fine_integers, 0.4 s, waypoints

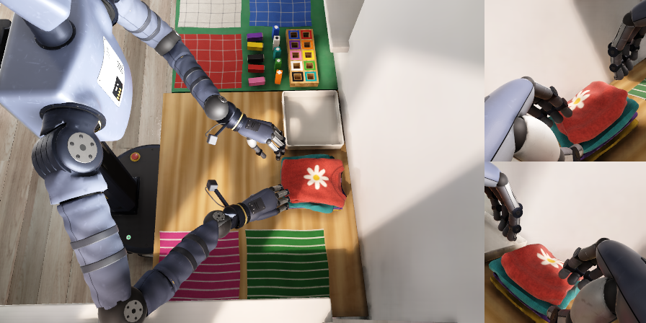R 512 -205 896, 41 35 -84, 82 26 50, 37, tips 15 21 124, 21 73 125, 4 73 125, -13 73 122, -28 74 109. L 512 -78 897, 41 -35 -84, -83 26 -50, 36, tips 15 -21 125, 21 -72 125, 4 -73 126, -12 -73 122, -28 -75 109. Base. Camera 403 -534 1985, 2 37 -93, 100 -3 1
51222,-20511,89631,16425,23760,8102,3658,1507,2097,12443,2068,7256,12498,394,7254,12530,-1306,7254,12211,-2799,7432,10944,51202,-7840,89707,-16461,23723,-8101,3624,1491,-2115,12457,2110,-7215,12527,386,-7263,12558,-1233,-7308,12184,-2761,-7492,10887,0,0,0

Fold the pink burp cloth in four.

51228,-20449,89650,16417,23773,8114,4757,1507,1297,12443,2068,8056,12498,394,8054,12530,-1206,8154,12111,-2799,8332,10944,50397,-6397,89651,-16623,23755,-7740,2827,1491,-2715,12458,2110,-6715,12527,386,-6663,12558,-1233,-6708,12184,-2761,-6892,10887,14,0,1
